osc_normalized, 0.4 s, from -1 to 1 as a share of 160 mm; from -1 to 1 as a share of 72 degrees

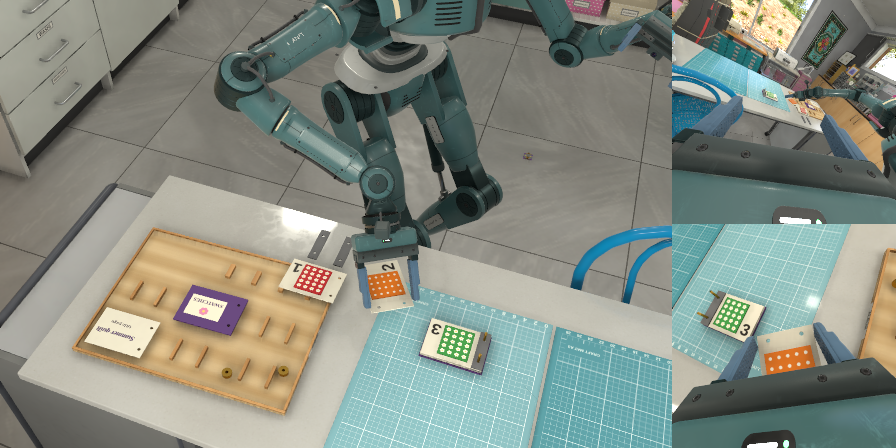R 458 -496 71, 60 -32 -73, -45 -89 2, 79. L 464 168 287, 23 -97 -7, -92 -24 32, 110. Base. Camera 1007 -1080 1136, -52 43 -74, 63 77 0

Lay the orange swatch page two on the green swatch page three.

[0.241, 0.109, -0.006, 0.005, 0.008, 0.224, -0.33, 0.000, 0.000, 0.000, 0.000, 0.000, 0.000, -1.00, 0.000, 0.000, 0.000]
